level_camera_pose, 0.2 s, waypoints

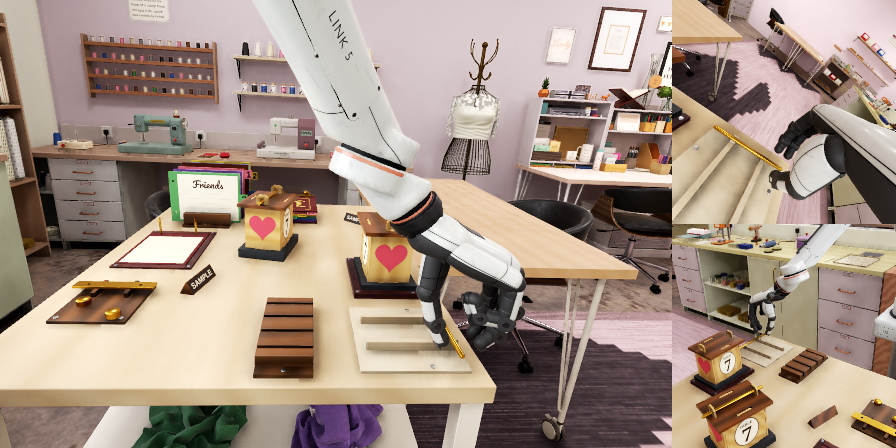R 195 301 460, 7 100 1, 99 -7 8, 31, tips 22 38 177, 34 91 179, 9 91 178, -14 57 94, -31 55 85. Base. Camera 1194, 2 31 95, 100 -5 0
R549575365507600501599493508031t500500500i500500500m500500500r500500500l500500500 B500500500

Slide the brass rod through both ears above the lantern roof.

R549579365508600500599492508018t500509500i500495500m500496500r500501500
